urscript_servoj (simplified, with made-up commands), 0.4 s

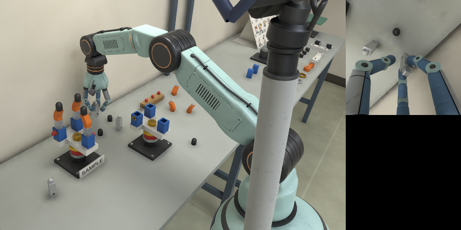R joints 4 51 52 1 67 -13, 646 -51 900, 0 0 -100, 99 14 0, 24, tips 0 -26 147, 16 7 149, -14 6 148. Torso joints 253. Base. Camera -135 672 1609, 43 -70 -57, -81 -58 11
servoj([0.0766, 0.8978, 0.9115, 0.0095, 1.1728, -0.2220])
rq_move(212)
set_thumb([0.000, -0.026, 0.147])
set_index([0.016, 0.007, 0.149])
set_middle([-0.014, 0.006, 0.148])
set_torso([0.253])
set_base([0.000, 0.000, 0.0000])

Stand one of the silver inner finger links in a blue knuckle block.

servoj([0.1409, 0.6528, 1.1624, 0.0826, 1.2146, 0.1434])
rq_move(239)
set_index([0.009, 0.005, 0.146])
set_middle([-0.007, 0.005, 0.146])
